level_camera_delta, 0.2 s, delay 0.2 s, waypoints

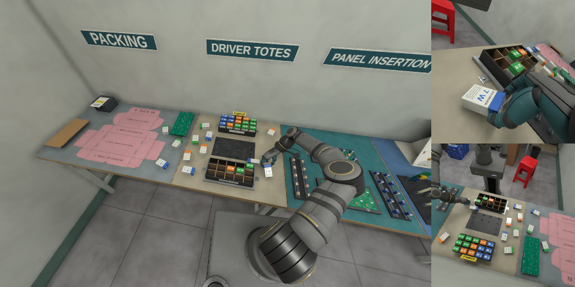R 279 711 414, 3 98 -21, -100 1 -9, 22, tips 13 15 104, 12 62 105, 5 36 59. Base. Camera 752, 0 78 62, 100 0 0

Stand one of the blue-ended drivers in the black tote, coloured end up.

R476412499508505501485t500504499i500497499m500500500
